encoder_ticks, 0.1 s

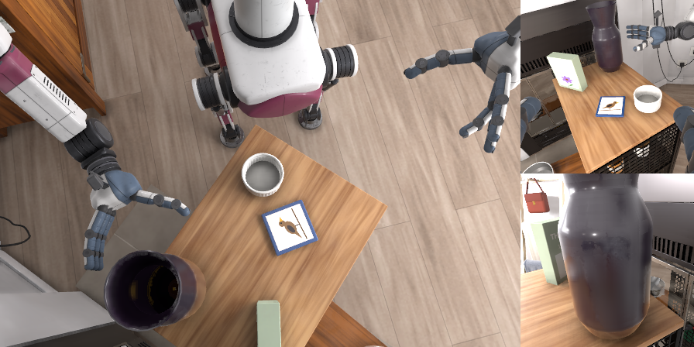R joints 56 62 74 84 -88 54 77, 609 -378 122, 96 29 0, 29 -96 0, 126, tips 0 -98 129, 23 94 133, 0 94 133, -23 94 133. L joints 129 21 -9 109 -98 73 89, 526 174 289, 31 -92 -26, -94 -25 -23, 118, tips 0 69 146, 23 -102 129, 0 -66 147, -23 -102 129. Torso joints 204. Camera 742 -173 925, -25 5 -97, 24 97 -1
2686,2751,2888,2998,1041,2660,2921,126,0,-98,129,23,94,133,0,94,133,-23,94,133,3512,2286,1945,3285,935,2879,3059,118,0,69,146,23,-102,129,0,-66,147,-23,-102,129,204

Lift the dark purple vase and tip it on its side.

2711,2702,2890,2943,1057,2631,2933,126,0,-87,138,23,82,141,0,82,141,-23,82,141,3512,2286,1945,3285,935,2879,3059,102,0,60,145,23,-103,129,0,-55,146,-23,-103,129,204
